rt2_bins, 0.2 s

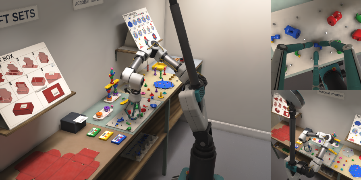R 475 52 27, 18 -15 -97, -76 -65 -3, 22, tips 0 -15 200, 16 8 200, -16 10 200. Camera -228 1682 1002, 35 -84 -40, -92 -39 0

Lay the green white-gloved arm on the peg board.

0 132 122 137 131 127 117 225 128 128 128 127 128 127 128 128 128
